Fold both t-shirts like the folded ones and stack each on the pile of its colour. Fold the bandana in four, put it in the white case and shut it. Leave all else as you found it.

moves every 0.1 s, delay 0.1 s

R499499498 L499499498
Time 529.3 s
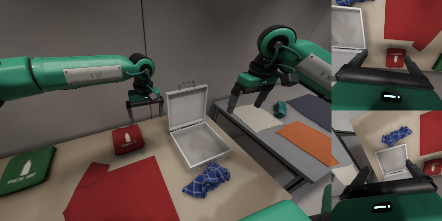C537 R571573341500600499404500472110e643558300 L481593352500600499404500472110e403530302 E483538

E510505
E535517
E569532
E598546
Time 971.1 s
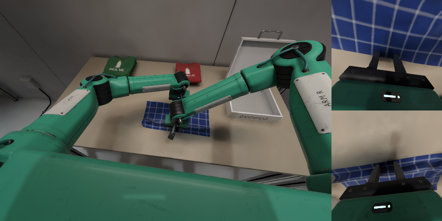C555 R514667329501599510401500515040e588556321 L520667371501600505401500515040e434594336 E508555

R500505499
L500501499
R500500499
hold
R500500499500500500497 L500501499500500500497
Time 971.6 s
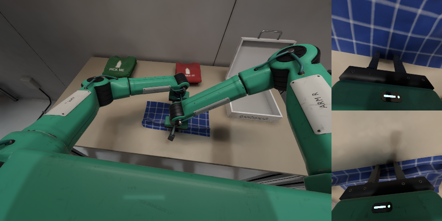C555 R514669329501599510401500515040e587558322 L520669371501600505401500515040e434595336 E508555

hold
hold
hold
R500500499500500500496 L500501499500500500496
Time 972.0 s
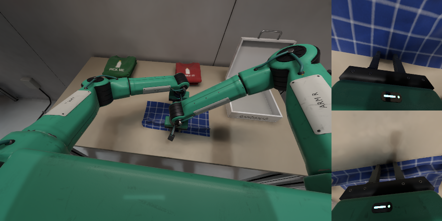C555 R514669329501599510401500515037e587558322 L520669371501600505401500515037e434595336 E508555

hold
L500501499500500500497
hold
hold
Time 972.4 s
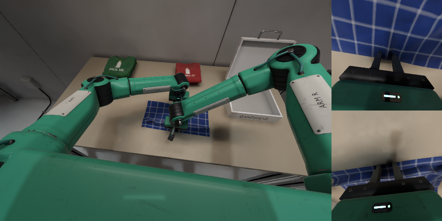C555 R514669329502599510401500515033e587558322 L520669372501600505401500515031e434595336 E508555

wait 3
L500501499500500500503
hold
L499501498500500500497
hold
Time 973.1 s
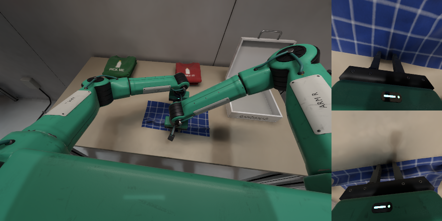C555 R514669329502599510401500515033e587558322 L520669372501600505401500515032e434595336 E508555

L500501499
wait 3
L500501499500500500503
hold
L500501499500500500497
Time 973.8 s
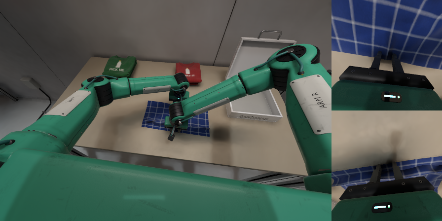C555 R514669329502599510401500515033e587558322 L520669372501600505401500515034e434595336 E508555

hold
hold
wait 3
L500501499501500500503
hold
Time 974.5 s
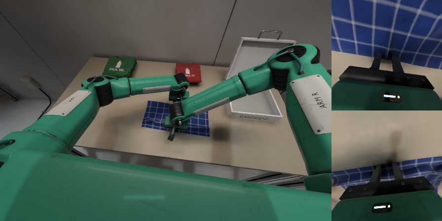C555 R514669329502599510401500515033e587558322 L520669372501600505401500515031e434595336 E508555

L499501498500500500497
hold
L500501499
hold
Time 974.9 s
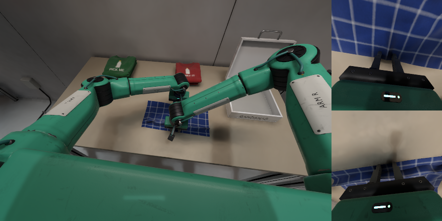C555 R514669329502599510401500515033e587558322 L520669371501600505401500515031e434595336 E508555

hold
hold
L500501499500500500503
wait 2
L500501499500500500497
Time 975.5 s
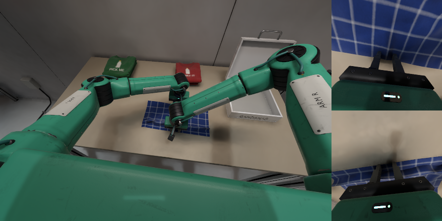C555 R514669329502599510401500515033e587558322 L520669372501600505401500515034e434595336 E508555

hold
hold
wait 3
L500501498501500500503
hold
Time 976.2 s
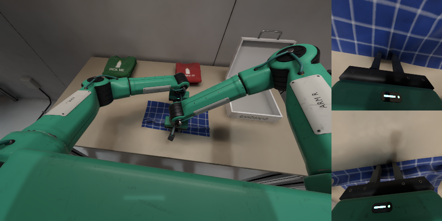C555 R514669329502599510401500515033e587558322 L520669372501600505401500515031e434595336 E508555

L499501499500500500500
L499501499500500500497
hold
hold
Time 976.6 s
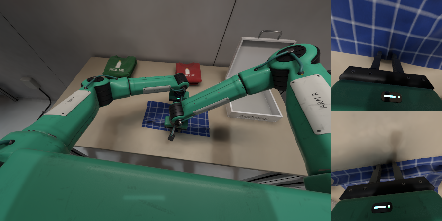C555 R514669329502599510401500515033e587558322 L520669371501600505401500515031e434595336 E508555

hold
hold
hold
R500500500500500500495 L500501499500500500497
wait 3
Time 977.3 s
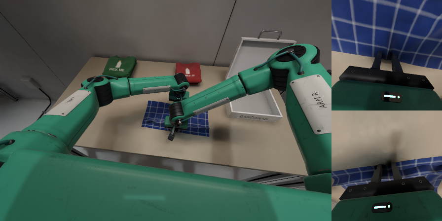C555 R514669329502599510401500515028e587558322 L520669371501600505401500515028e434595336 E508555

R500500499501500500495 L500501499500500500495
hold
hold
hold
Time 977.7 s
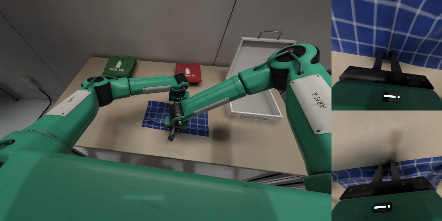C555 R514669329502599511401500515023e587558322 L520669371501600505401500515023e434595336 E508555

R500500499500500500496 L500501499500500500496
hold
L499501499500500500497
hold
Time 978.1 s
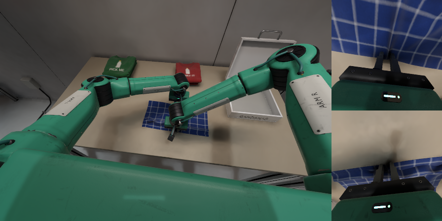C555 R514669329502599511401500515019e587558322 L520669372501600505401500515017e434595336 E508555

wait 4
L500501499500500500503
hold
hold
L500501498500500500497
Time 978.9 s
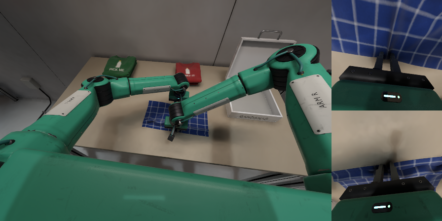C555 R514669329502599511401500515019e587558322 L520669372501600505401500515020e434595336 E508555

hold
hold
hold
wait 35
R500500499500500501495 L500501499500500500497
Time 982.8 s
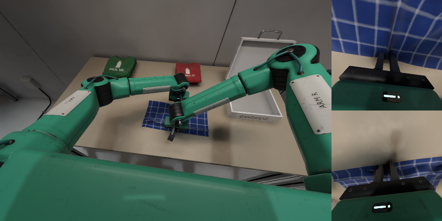C555 R514669329502599511401500515019e587558322 L520669371501600505401500515017e434595336 E508555

hold
hold
hold
R499500499500500500496 L499501499500500500496
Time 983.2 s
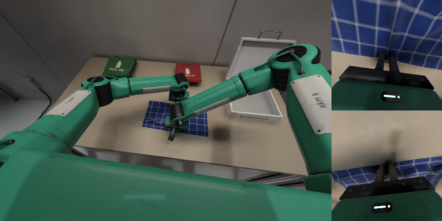C555 R514669329501599511401499515014e587558322 L520669372501600505401500515014e434595336 E508555

hold
R500500500500500500497 L500501499500500500497
hold
hold
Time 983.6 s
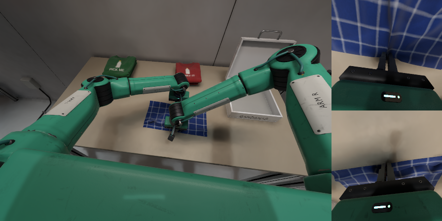C555 R514669329501599510401500515004e587558322 L520669372501600505401500515007e434595336 E508555

R500500499
R500500499500500500495
hold
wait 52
R500494499 L500495498
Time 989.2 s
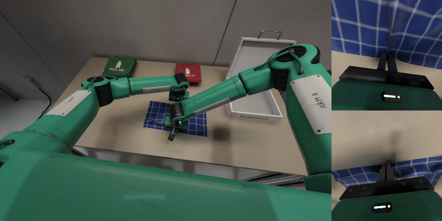C555 R514669329501599510401500515002e587558322 L520669372501600505401500515007e434595336 E508555

R500487499e500489500 L500488498e500499501
R500478499 L500478499e498492503
R500473499 L499472499
R500470499 L500469499
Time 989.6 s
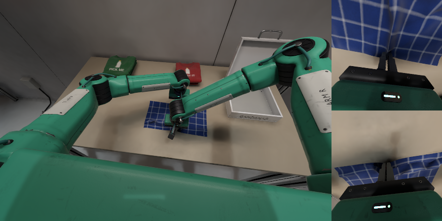C555 R514663329501599510401500515002e587554321 L520663371501600505401500515006e433593336 E508555

R500471499 L500471499500500501495
R500471499 L500470499
R500470499 L500470499
R500470499 L500470499
